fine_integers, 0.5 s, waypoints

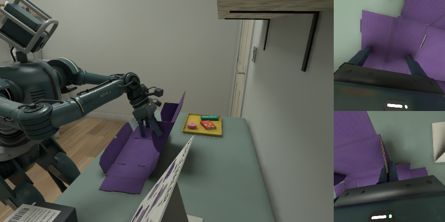R 622 -77 156, 52 2 -85, 5 -100 0, 3. L 483 211 16, 12 1 -99, 6 -100 0, 100. Base. Camera 789 -811 523, -18 92 -35, 98 19 2
62170,-7669,15636,-30151,-788,-8456,286,48326,21123,1569,-31299,-947,-1923,9961,0,0,0

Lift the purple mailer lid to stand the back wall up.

62379,-7786,15534,-30120,-635,-8778,4271,48133,21130,270,-31215,-798,-1838,5961,2,1,3
